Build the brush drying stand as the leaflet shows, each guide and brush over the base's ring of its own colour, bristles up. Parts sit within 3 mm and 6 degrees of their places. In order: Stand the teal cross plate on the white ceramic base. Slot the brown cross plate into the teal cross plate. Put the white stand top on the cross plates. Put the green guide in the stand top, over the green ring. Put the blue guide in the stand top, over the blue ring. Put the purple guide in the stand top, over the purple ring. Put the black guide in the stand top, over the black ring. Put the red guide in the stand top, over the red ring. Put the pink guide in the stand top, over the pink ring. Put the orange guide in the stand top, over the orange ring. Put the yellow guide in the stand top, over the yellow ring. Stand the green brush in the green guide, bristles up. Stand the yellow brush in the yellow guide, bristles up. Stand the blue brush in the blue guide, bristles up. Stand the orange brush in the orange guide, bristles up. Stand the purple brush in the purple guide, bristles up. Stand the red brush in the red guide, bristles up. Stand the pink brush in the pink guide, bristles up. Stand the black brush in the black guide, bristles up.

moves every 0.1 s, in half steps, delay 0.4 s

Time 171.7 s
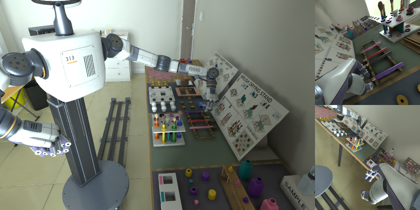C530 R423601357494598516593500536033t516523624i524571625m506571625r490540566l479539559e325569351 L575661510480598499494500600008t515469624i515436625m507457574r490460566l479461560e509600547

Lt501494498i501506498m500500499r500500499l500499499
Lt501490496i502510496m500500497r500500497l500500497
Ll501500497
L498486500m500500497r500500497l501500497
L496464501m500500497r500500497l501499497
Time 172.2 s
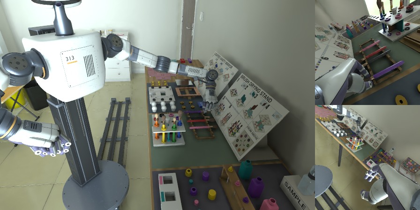C530 R423601357494598516593500536033t516523624i524571625m506571625r490540566l479539559e325569351 L574663510480598499494500600001t515465625i516441626m507457574r490460566l479461560e508601547

L490442501495502493500m500500497r500500497
L478430501490508483500m500500497r500500497l500500498e468468575
L468430501486514476500m500500497r500500497l500500498e460456587
L465440499486514474500e461446580
L465448499486514474500m500500497r500499497l500499498
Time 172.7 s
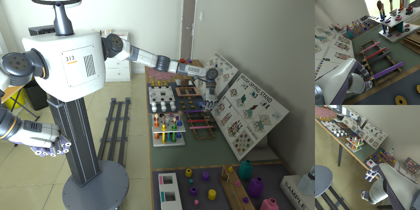C530 R423601357494598516593500536033t516523624i524571625m506571625r490540566l479539559e325569351 L574660510480598499494500600000t515464624i516442625m507456570r490460562l479461556e508600549

L467452499486514476500
L469456494486514476500e466454547
L468462490487512478500m500499498r499499499l500499499e463490536
L468464490489512477500e455528527
L469464494489512477500
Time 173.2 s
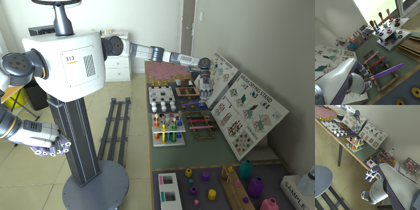C530 R423601357494598516593500536033t516523624i524571625m506571625r490540566l479539559e325569351 L567644510500600490505510599000t515464624i516442625m507456566r491460558l479460553e498588569

L462454487484516470500t502491498r500498499
L452444477480522460500
L445442466477524455500
L443448458477524455500
L444456447477524455500e450558491
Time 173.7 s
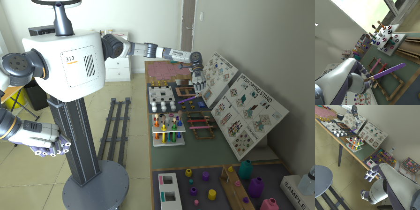C530 R423601357494598517593500536033t516523624i524571625m506571625r490540566l479539559e325569351 L560633507519596478520518596000t515464624i516442625m507455563r490459557l478459551e488588578

L447460439477526455500e458552488
L445466429475526455500e465554479
L445472423475526453500e470558472
L446476421477524455500e477556467
L448478419477524455500e482554462
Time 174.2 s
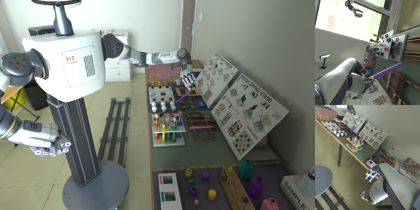C530 R423601357494598516593500536033t516523624i524571625m506571625r490540566l479539559e325569351 L547619497547576455547522586000t515464624i516442625m507455563r490457556l478459551e472604579

L455482426478524457500e486550458
L460490435478524459500e488546457
L471504456486516472500e489534467
L482518472e487524480
L492518489497502496500e491510491
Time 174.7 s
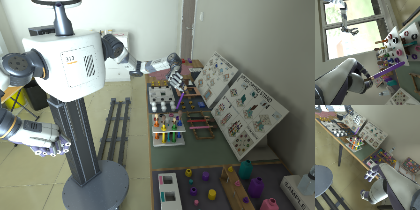C530 R423601357494598516593500536033t516523624i524571625m506571625r490540566l479539559e325569351 L533610476559542431572513568000t515464624i516442625m507455563r490457556l478459551e465618572

Le498502498
L500504500
hold
hold
L500504498502500498500
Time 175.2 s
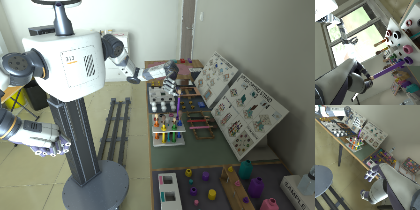C530 R423601357494598516593500536033t516523624i524571625m506571625r490540566l479539559e325569351 L527610465557521420581503559000t515464624i516442625m507455563r490457556l478459551e462626564

L497508496503500495500
L498510498
L500510500
L500508500
hold
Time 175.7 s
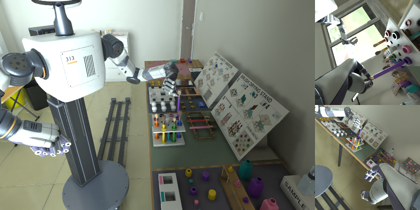C530 R423601357494598516593500536033t516523624i524571625m506571625r490540566l479539559e325569351 L527611465557521420581503558000t515464624i516442625m507455563r490457556l478459551e462626564

hold
hold
L500512500
L500526500
L500542500
